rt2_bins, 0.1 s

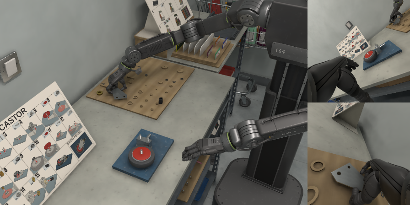R 320 -718 20, 0 -1 -100, 85 -53 0, 24, tips 13 14 90, 13 66 92, 5 36 57, -8 34 51, -18 34 46. L 588 -168 116, 12 -26 -96, -41 87 -29, 81, tips 13 10 103, 18 -89 104, 3 -90 105, -11 -90 102, -24 -88 86. Base. Camera 1316 101 938, -68 -41 -61, -52 85 0

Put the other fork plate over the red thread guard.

0 128 130 134 128 128 125 225 129 129 128 129 127 127 128 128 128 128 128 127 128 128 128 128 128 128 128 128 128 0 128 128 128 128 128 128 128 128 128 128 128 128 128 128 128 128 128 128
